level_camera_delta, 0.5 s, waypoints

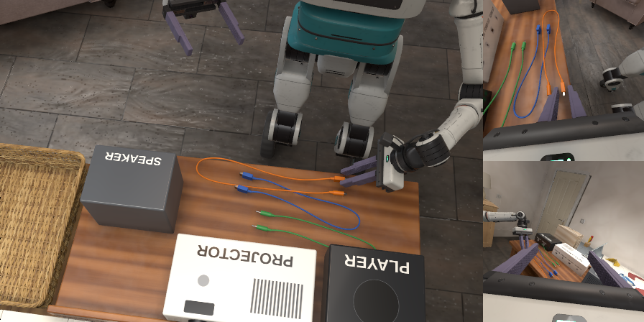R -72 970 790, 44 7 -90, -86 -26 -44, 128. L 268 1234 557, -61 79 10, 15 0 99, 23. Base. Camera 1258, -1 90 44, 100 1 0

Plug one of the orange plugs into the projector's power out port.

L500515500499500500500 B500500500
